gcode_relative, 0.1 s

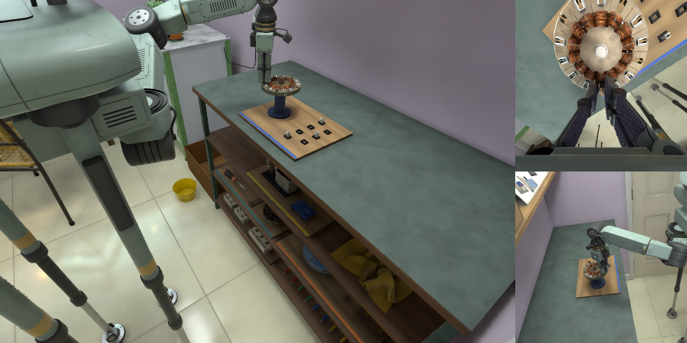R 689 131 155, 0 0 -100, -67 -74 0, 12. Base. Camera 103 -601 545, 45 59 -67, 80 -60 0

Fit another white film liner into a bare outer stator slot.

G91 G1 X0.0 Y0.0 Z0.0 A0.0 B0.0 C0.0 S21.8
